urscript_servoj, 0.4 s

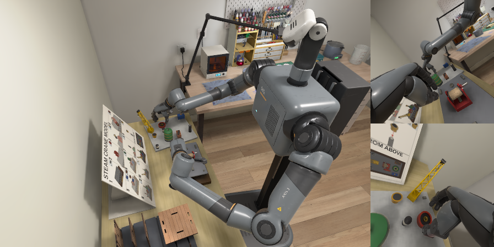R joints 1 45 -16 106 13 -69 57, 546 -397 54, 0 -1 -100, 88 -48 1, 50, tips 17 13 124, 27 80 124, 6 79 124, -13 40 67. L joints 31 36 -45 92 -82 48 121, 466 -69 136, 0 -42 -91, -10 90 -41, 4, tips 17 -36 124, 24 -57 125, 6 -56 125, -13 -57 121. Torso joints 698. Base. Camera 525 620 948, -9 -73 -68, -99 13 -1
servoj([0.0132, 0.7900, -0.2774, 1.8465, 0.2212, -1.1963, 0.9863]) # right
rq_move(123) # right
set_thumb([0.017, 0.013, 0.124]) # right
set_index([0.027, 0.080, 0.124]) # right
set_middle([0.006, 0.079, 0.124]) # right
set_ring([-0.013, 0.040, 0.067]) # right
servoj([0.5368, 0.6241, -0.7797, 1.6017, -1.4324, 0.8418, 2.1075]) # left
rq_move(244) # left
set_thumb([0.017, -0.036, 0.124]) # left
set_index([0.024, -0.057, 0.125]) # left
set_middle([0.006, -0.056, 0.125]) # left
set_ring([-0.013, -0.057, 0.121]) # left
set_torso([0.698])
set_base([0.000, 0.000, 0.0000])

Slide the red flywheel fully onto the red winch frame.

servoj([0.0019, 0.7797, -0.2863, 1.8356, 0.1951, -1.1723, 0.9962]) # right
set_middle([0.006, 0.080, 0.124]) # right
set_ring([-0.013, 0.040, 0.066]) # right
servoj([0.5361, 0.6238, -0.7794, 1.6022, -1.4321, 0.8424, 2.1043]) # left
rq_move(245) # left
set_thumb([0.017, -0.036, 0.123]) # left
set_middle([0.006, -0.057, 0.125]) # left
set_ring([-0.014, -0.058, 0.121]) # left
set_base([0.000, 0.000, 0.0002])
